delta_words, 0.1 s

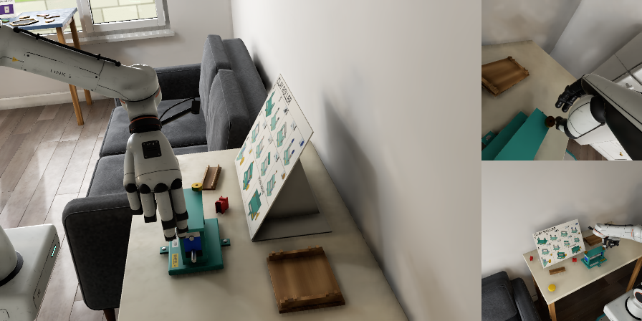R -183 594 908, 1 100 -5, 24 -6 -97, 21, tips 18 51 174, 34 93 178, 9 93 178, -14 57 94, -30 55 85. Base. Camera 730, -3 45 89, 100 8 0

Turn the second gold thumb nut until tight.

R right 12 away 18 tipaway 0 open 13t500486502i500500500m500500500r500500500l500500500 B500500500
